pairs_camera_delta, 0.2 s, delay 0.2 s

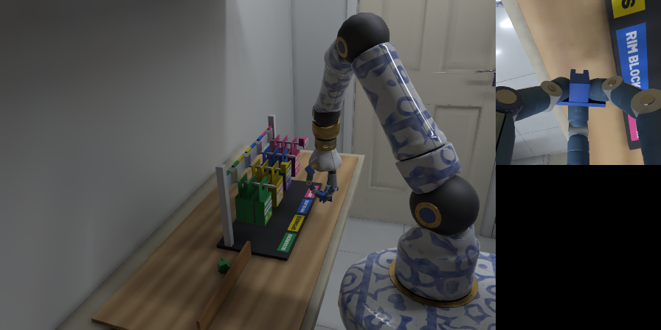R 226 84 1174, 7 90 43, -39 -37 84, 10, tips 0 -14 146, 11 9 146, -9 5 145. Base. Camera 673, -7 -90 -42

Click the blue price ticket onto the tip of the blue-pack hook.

position x=-2 y=-13 z=-6 rotation rx=-0.2 ry=+0.1 rz=-0.1 grip=+9 thumb thumb_x=+0 thumb_y=+24 thumb_z=-15 index index_x=-29 index_y=-21 index_z=-24 middle middle_x=+27 middle_y=-15 middle_z=-22 | base forward=+0 left=+0 turn_left=+0.0
